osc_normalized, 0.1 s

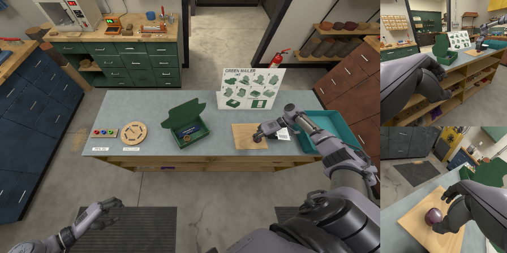R 292 -589 75, 1 5 -100, 22 97 5, 64, tips 15 7 125, 24 86 125, 5 86 125, -11 40 66, -27 38 59. L 289 270 204, -24 -55 -80, -75 63 -21, 32, tips 15 -23 124, 23 -70 125, 5 -70 125, -11 -40 66, -27 -37 59. Base. Camera 217 -29 838, 41 -21 -89, -46 -89 0

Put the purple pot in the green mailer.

[-0.004, -0.005, -0.076, 0.000, 0.000, 0.000, -0.32, 0.000, 0.000, 0.000, 0.000, 0.000, 0.000, 0.000, 0.000, 0.000, 0.000, 0.000, 0.000, 0.000, 0.000, 0.000, 0.000, 0.000, 0.000, 0.000, 0.000, 0.000, 0.33, 0.000, 0.000, 0.000, 0.000, 0.000, 0.000, 0.000, 0.000, 0.000, 0.000, 0.000, 0.000, 0.000, 0.000, 0.000, 0.000, 0.000, 0.000]
